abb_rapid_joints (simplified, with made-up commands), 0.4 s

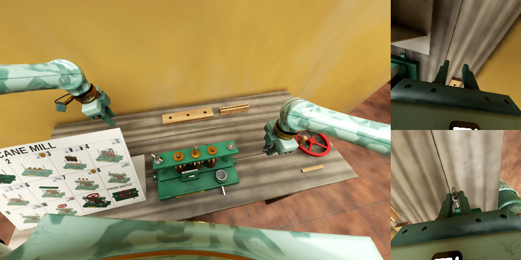R joints 64 54 -83 109 96 -96 -20, 410 -259 99, -1 -1 -100, -96 -26 1, 17. L joints 102 60 -121 93 116 -68 -21, 481 359 152, 5 -13 -99, 93 36 0, 32. Torso joints 376. Base. Camera 125 5 621, 57 4 -82, 6 -100 0
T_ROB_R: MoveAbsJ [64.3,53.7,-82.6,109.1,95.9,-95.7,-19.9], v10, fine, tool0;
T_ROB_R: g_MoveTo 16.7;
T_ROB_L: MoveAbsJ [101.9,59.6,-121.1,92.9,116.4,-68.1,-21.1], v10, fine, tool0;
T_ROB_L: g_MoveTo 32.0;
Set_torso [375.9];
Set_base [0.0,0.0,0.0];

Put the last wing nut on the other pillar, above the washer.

T_ROB_R: MoveAbsJ [75.7,46.7,-86.1,116.6,107.0,-105.6,-2.1], v300, fine, tool0;
T_ROB_R: g_MoveTo 0.0;
T_ROB_L: MoveAbsJ [102.0,59.7,-121.1,93.0,116.5,-68.2,-21.1], v10, fine, tool0;
Set_base [0.1,-0.1,0.0];
